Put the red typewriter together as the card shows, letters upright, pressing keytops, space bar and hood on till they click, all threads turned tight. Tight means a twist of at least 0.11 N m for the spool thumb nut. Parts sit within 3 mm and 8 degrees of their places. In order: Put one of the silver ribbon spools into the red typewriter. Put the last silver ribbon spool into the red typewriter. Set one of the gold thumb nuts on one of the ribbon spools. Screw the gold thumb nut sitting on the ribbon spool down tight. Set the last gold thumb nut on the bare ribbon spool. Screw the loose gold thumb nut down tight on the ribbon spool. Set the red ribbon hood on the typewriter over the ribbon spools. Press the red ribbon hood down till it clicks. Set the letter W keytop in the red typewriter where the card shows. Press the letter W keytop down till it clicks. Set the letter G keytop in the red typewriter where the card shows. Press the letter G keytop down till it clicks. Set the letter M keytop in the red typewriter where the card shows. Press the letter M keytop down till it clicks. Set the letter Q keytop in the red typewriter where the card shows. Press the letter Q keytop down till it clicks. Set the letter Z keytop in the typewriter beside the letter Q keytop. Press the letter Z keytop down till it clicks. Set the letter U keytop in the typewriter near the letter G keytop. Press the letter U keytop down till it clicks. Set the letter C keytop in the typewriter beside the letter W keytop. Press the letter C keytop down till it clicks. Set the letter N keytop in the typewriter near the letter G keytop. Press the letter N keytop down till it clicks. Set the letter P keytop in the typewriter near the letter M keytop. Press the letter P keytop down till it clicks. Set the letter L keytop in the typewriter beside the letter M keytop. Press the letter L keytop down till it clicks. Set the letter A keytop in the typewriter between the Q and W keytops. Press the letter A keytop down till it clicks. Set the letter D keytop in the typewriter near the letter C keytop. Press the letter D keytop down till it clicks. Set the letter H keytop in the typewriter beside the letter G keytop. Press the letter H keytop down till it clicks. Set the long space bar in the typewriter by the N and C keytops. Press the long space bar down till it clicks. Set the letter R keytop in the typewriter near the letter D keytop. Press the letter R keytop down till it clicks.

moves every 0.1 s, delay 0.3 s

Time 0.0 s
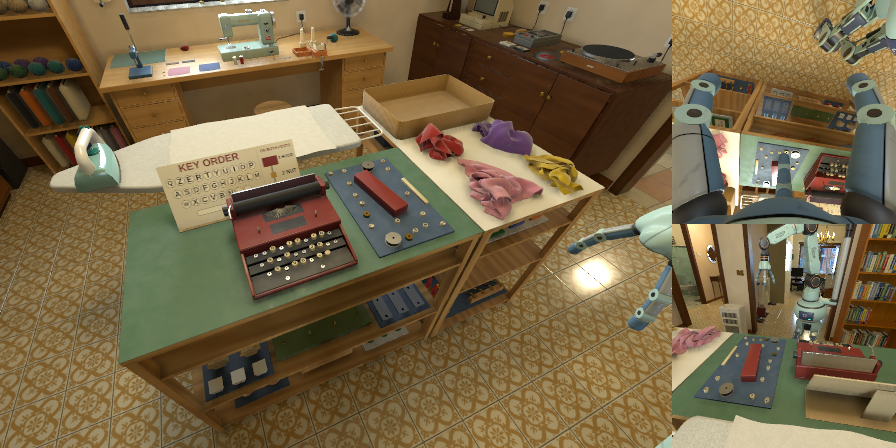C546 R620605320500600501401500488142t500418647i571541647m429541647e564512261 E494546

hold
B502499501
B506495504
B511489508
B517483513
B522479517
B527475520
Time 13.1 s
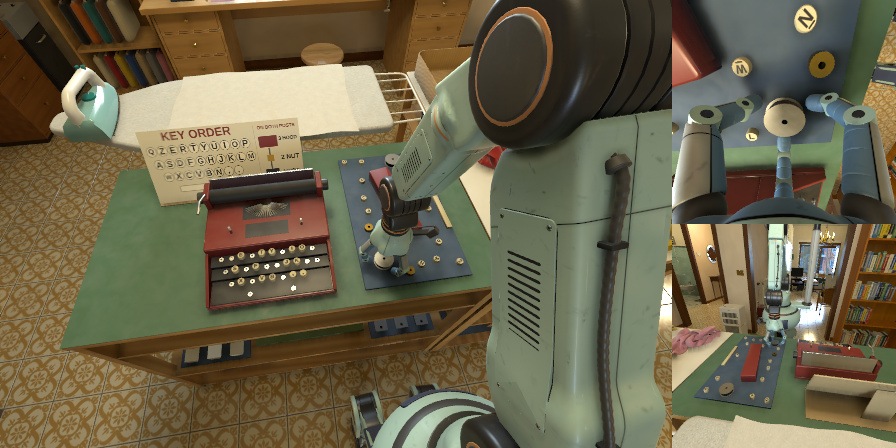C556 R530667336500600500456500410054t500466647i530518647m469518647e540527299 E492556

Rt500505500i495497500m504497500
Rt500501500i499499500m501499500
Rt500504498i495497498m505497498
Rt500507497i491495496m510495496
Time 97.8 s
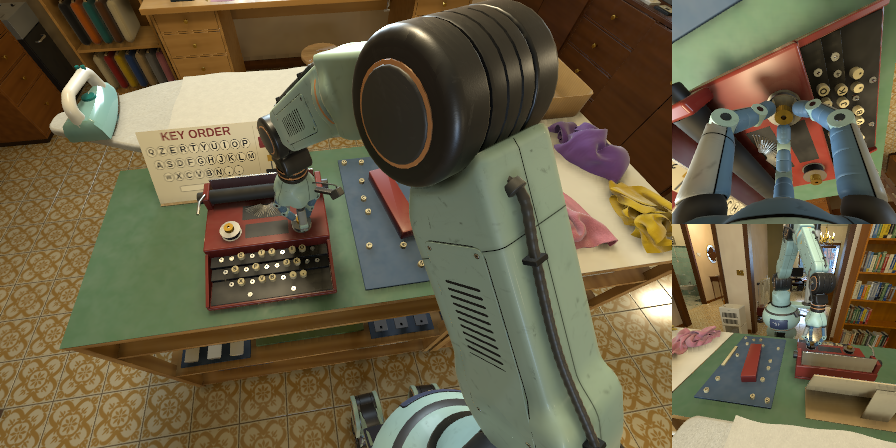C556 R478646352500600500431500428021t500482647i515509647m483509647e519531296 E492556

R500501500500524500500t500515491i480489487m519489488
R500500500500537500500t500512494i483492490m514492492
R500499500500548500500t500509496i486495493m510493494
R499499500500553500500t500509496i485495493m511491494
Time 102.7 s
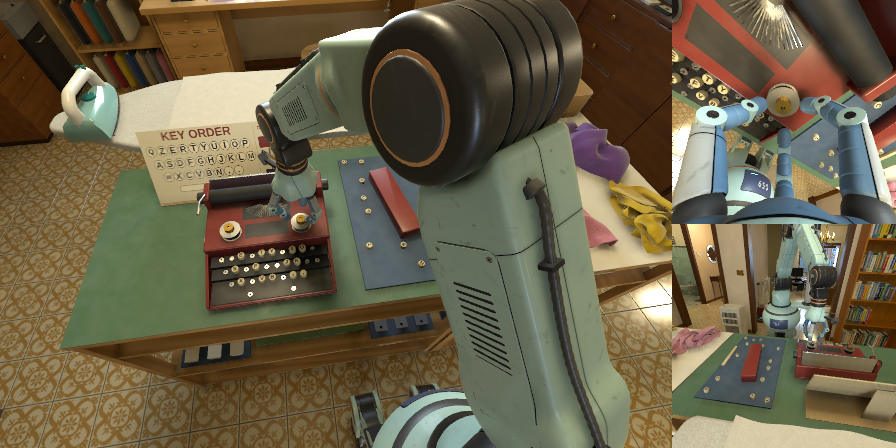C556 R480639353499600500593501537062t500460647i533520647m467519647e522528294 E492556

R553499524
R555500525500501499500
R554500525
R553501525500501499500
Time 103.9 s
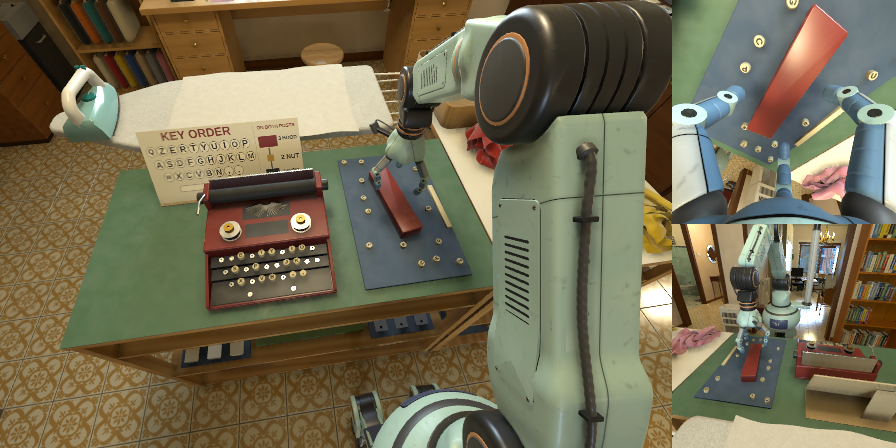C556 R541647382499600499594501534096t500444646i549528647m451528647e547537310 E492556

R500507500
hold
hold
hold
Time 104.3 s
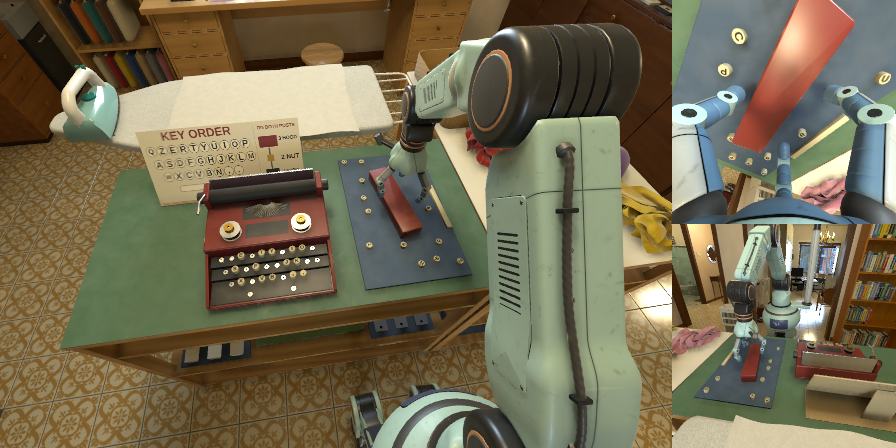C556 R543655383500600500594501533096t500444646i549528647m451528647e547541313 E492556

R499507499
R499515499
R499516500
R499514500
R500511499
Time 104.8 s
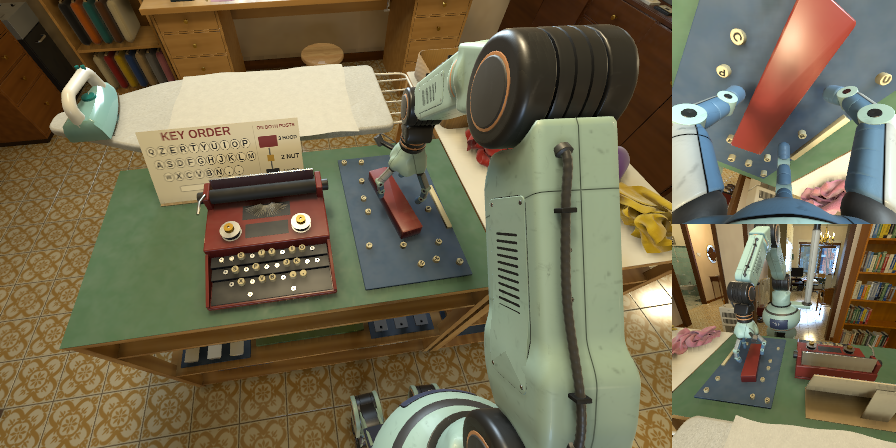C556 R542657383500600500594500533096t500444646i549528647m451528647e547542315 E492556

R500508499
R500505500
hold
hold
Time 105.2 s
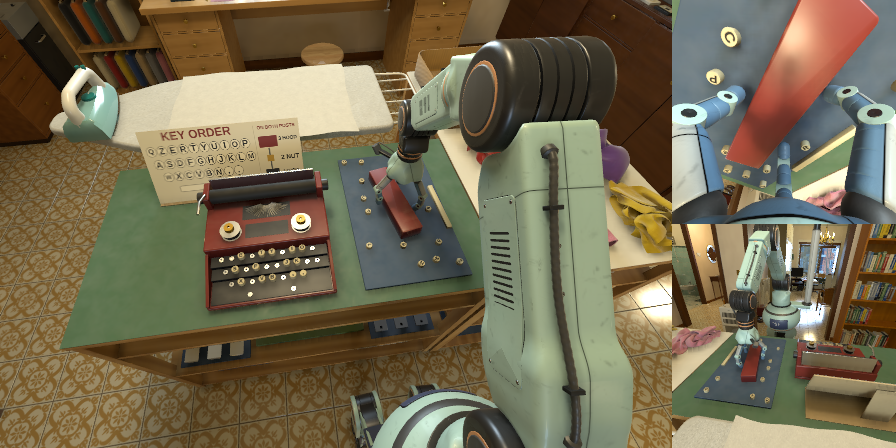C556 R542663382500600500594500533096t500444646i549528647m451528647e547545316 E492556

hold
Rt500513500i490494500m510495500
R500500500500501499500
Rt500511500i490494500m510495500
R500500500500500500500t500499500i494497500m506496500
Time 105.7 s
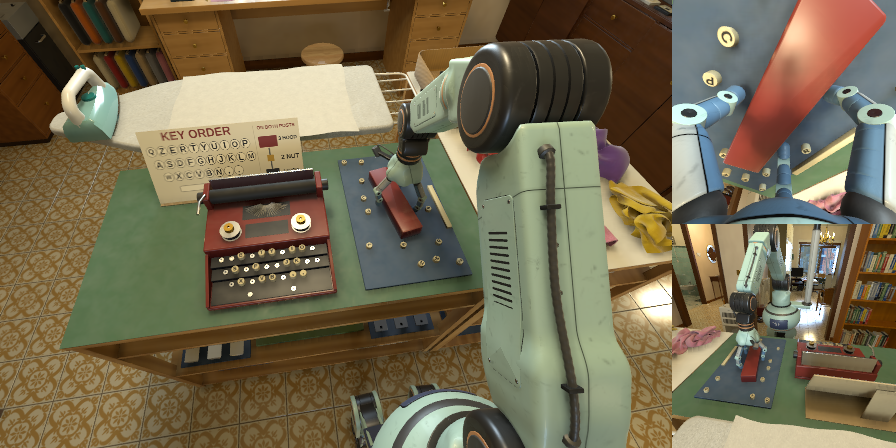C556 R542664382500600500594500533096t500444646i548528647m451528647e547545316 E492556

Rt500506499i492495499m507494499
Rt500515497i485490496m514490496
Rt500521495i481487494m519487494
Ri485487495m516487495
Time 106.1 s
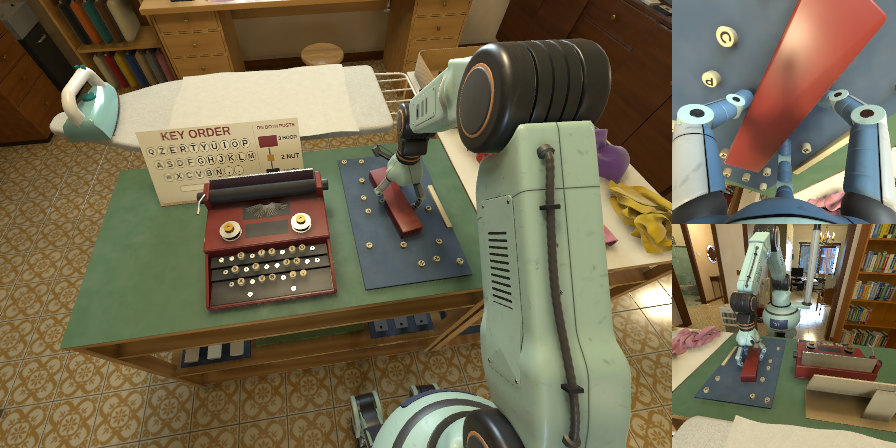C556 R542664382500600500594500533077t500452647i539523647m461524647e546545316 E492556

Rt500525494i487485495m514485495
Rt500523496i489483496m510485497
Ri490483496m509484497
Rt500523495i491482495m508484496
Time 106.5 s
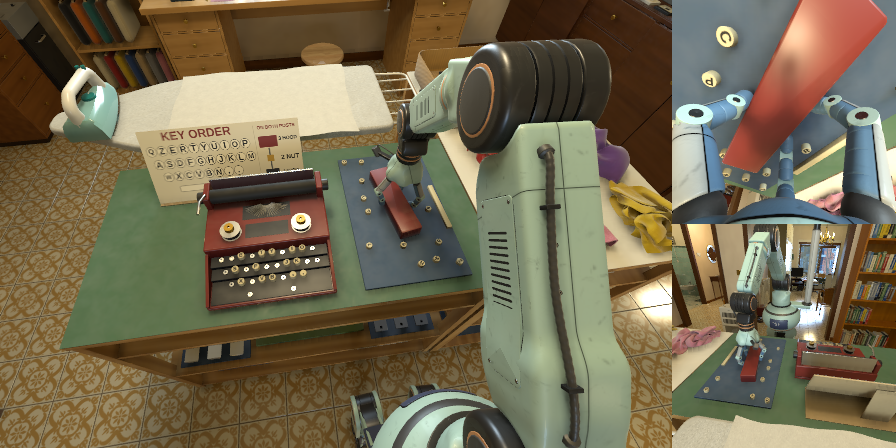C556 R542664382500600500594500533064t500454646i530522645m470521645e546545316 E492556

R499499500
R499496500i492482496m507483496
R500490500500499500500
R500482500500496500500
R499473500500493500500i493482496m505483496
R495463498500489500500
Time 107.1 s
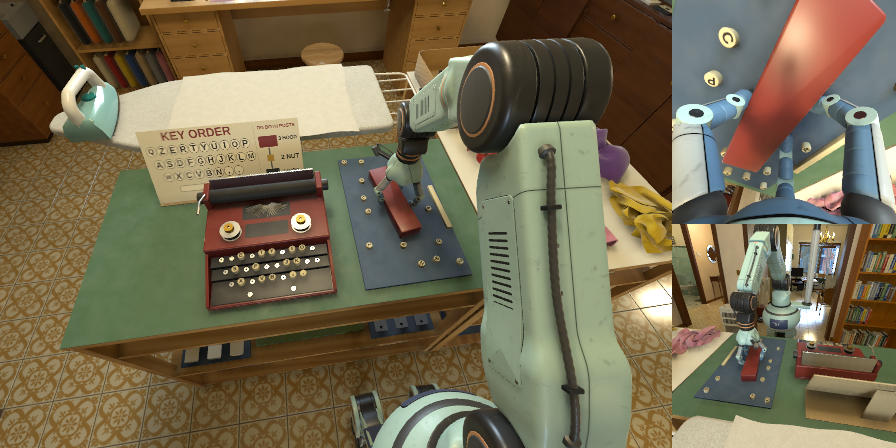C556 R542662382500600500594500533064t500453647i531521646m470520645e546544316 E492556

R490458497500486500500i494481496m504483497
R484457495500484500500
R478459493500484500500
R471463490500484500500
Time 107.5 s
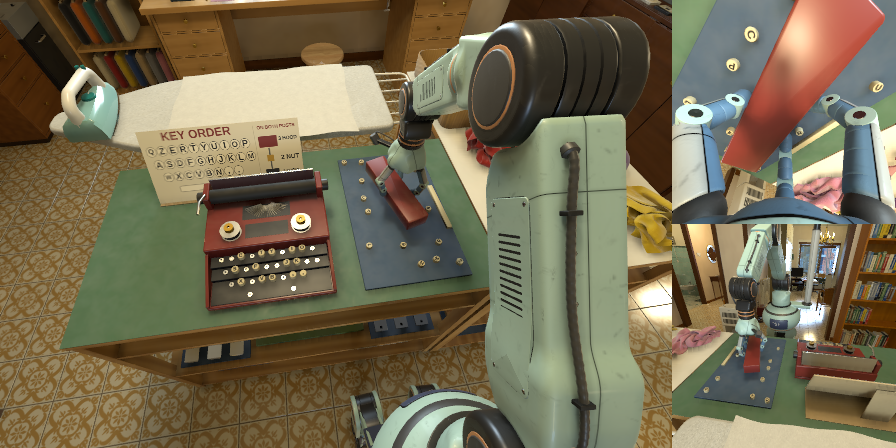C556 R540647382500600500588500548064t500452647i531520646m470520646e546536310 E492556

R466469488499484500500
R462476487499484500500
R459482486499484501500
R457488485500484501500
